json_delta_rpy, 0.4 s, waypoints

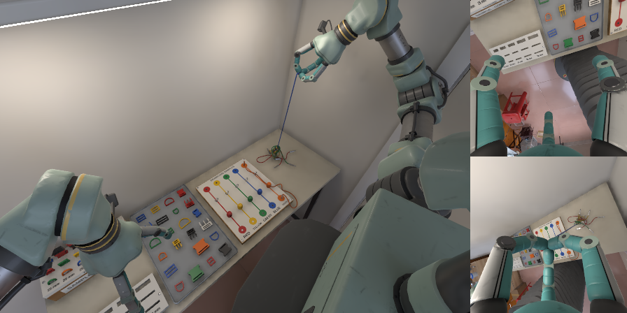R 412 -504 1217, 57 13 -81, -77 -27 -58, 3, tips 0 -9 132, 7 3 132, -10 6 133. L 405 171 1071, 0 0 -100, 0 -100 0, 142, tips 0 82 147, 71 -41 147, -71 -41 147. Base. Camera 159 149 1537, 43 -54 -73, -78 -62 -1

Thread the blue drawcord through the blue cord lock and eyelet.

{"right": {"position": {"x": -15.8, "y": 4.8, "z": 72.6}, "rotation": {"roll": 19.1, "pitch": 2.1, "yaw": -22.7}, "grip": 0.00, "thumb": {"thumb_x": 0.0, "thumb_y": 3.5, "thumb_z": -1.9}, "index": {"index_x": -4.4, "index_y": -0.5, "index_z": -2.5}, "middle": {"middle_x": 5.8, "middle_y": -3.1, "middle_z": -2.7}}, "left": {"position": {"x": -0.4, "y": -0.1, "z": 0.1}, "rotation": {"roll": -0.1, "pitch": -0.1, "yaw": 0.0}}, "base": {"forward": -0.1, "left": -0.1, "turn_left": 0.0}}
